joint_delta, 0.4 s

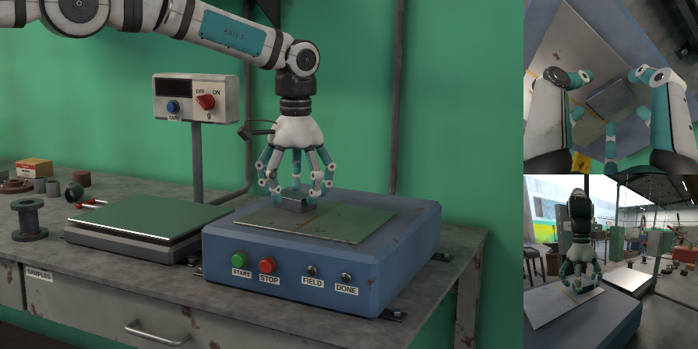R joints 33 83 26 0 71 -22, 692 -408 149, 0 0 -100, 98 -19 0, 91, tips 0 -54 146, 51 -17 146, 32 43 147, -31 43 147, -51 -17 147. Torso joints 877. Camera -363 -956 465, 84 49 -23, 51 -86 -1

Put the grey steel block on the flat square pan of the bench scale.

R500521480500497500471t500515500i485505500m491488500r509488500l515504500
